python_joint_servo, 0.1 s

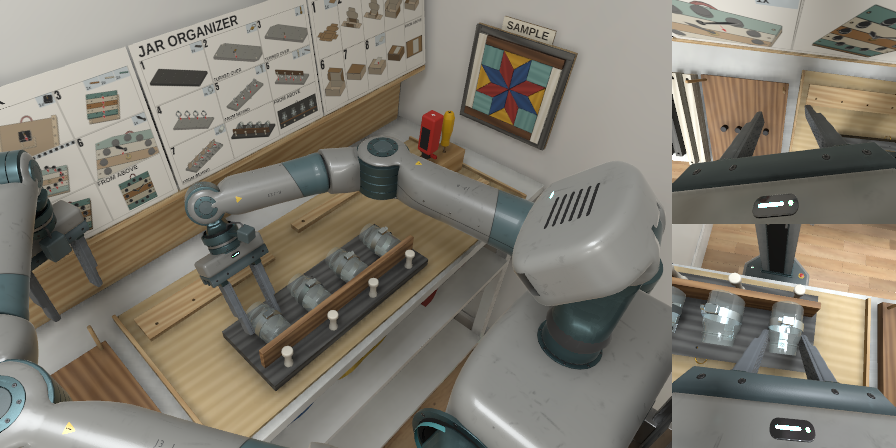R joints 91 -2 -93 64 -61 99 67, 544 99 73, -49 -1 -87, -1 100 0, 57. L joints 102 39 -87 67 95 -103 44, 724 354 206, 0 0 -100, 26 -97 0, 77. Torso joints 617. Base. Camera 13 413 887, 52 -51 -68, -70 -71 0
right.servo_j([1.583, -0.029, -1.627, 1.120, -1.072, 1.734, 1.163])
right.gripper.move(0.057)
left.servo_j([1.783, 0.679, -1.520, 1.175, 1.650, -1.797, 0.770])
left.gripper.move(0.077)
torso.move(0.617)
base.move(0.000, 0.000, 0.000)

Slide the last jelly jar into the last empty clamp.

right.servo_j([1.583, -0.029, -1.627, 1.122, -1.071, 1.734, 1.166])
right.gripper.move(0.074)
